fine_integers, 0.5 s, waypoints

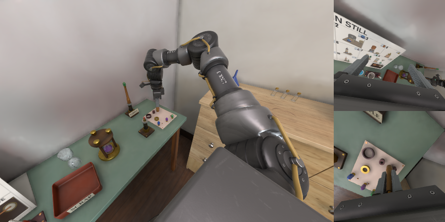R 596 -407 64, 1 0 -100, 83 -56 0, 13. L 488 347 328, 59 -23 -78, 22 -88 43, 110. Base. Head -42 39. Camera 114 -57 492, 58 -52 -63, -67 -74 0
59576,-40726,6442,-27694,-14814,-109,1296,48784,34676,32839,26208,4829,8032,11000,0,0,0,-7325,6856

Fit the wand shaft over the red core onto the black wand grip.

59434,-40532,8569,-27534,-15120,-75,0,48786,34691,32832,26206,4830,8032,11000,0,0,5,-7306,6854
